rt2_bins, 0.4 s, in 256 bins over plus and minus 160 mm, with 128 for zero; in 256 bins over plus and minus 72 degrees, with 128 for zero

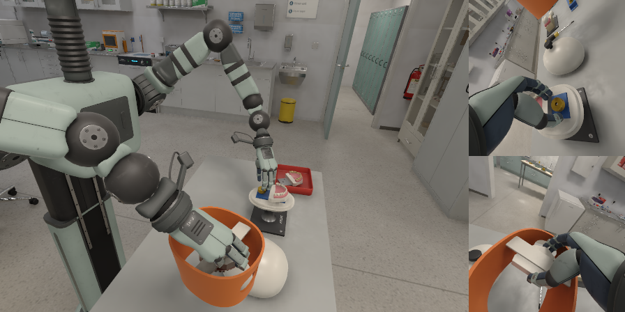R 543 -163 1101, 8 42 -91, 98 -20 0, 54, tips 13 6 104, 21 73 105, 5 71 105, -8 37 47. L 499 222 992, 0 1 -100, -64 76 1, 37, tips 12 -14 104, 20 -64 105, 6 -64 105, -8 -34 55. Base. Camera 665 -438 1448, -33 82 -47, 92 40 4

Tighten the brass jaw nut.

0 128 128 128 128 128 128 132 127 128 128 128 128 128 128 128 128 128 128 128 128 127 127 128 128 208 136 128 128 128 128 128 128 128 128 128 128 128 128 128 128 128
